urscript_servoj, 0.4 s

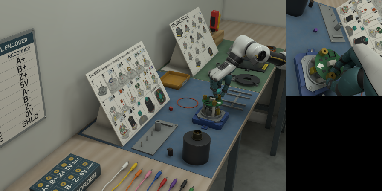R joints 6 29 108 24 -76 12, 473 -363 110, -1 1 -100, 100 -5 -1, 3, tips 16 34 124, 16 60 126, 7 44 66, -10 40 58, -21 40 53. Torso joints 453. Base. Camera 1256 756 797, -33 -82 -46, -93 37 0
servoj([0.1124, 0.5082, 1.8897, 0.4241, -1.3294, 0.2026])
rq_move(247)
set_thumb([0.016, 0.034, 0.124])
set_index([0.016, 0.060, 0.126])
set_middle([0.007, 0.044, 0.066])
set_ring([-0.010, 0.040, 0.058])
set_little([-0.021, 0.040, 0.053])
set_torso([0.453])
set_base([0.000, 0.000, 0.0000])

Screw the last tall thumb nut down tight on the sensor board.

servoj([0.2485, 0.1604, 1.7397, -0.3492, -1.5798, 0.8516])
rq_move(255)
set_thumb([0.017, 0.049, 0.119])
set_index([0.019, 0.042, 0.119])
set_middle([0.007, 0.045, 0.063])
set_ring([-0.010, 0.041, 0.057])
set_little([-0.021, 0.041, 0.051])
set_base([0.000, 0.000, -0.0003])
